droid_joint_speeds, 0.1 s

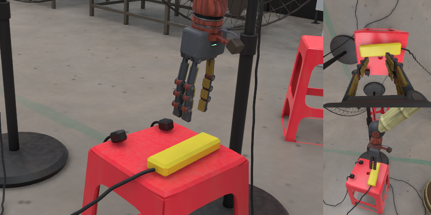R joints -4 45 31 56 -1 42 6, 779 54 586, 10 0 -100, 3 100 0, 57. Torso joints 13. Camera 211 810 962, 61 -70 -38, -74 -67 5

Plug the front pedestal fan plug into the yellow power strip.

[0.17, 0.62, -0.37, -0.63, 0.02, 0.26, -0.20, 0.57, 0.000]
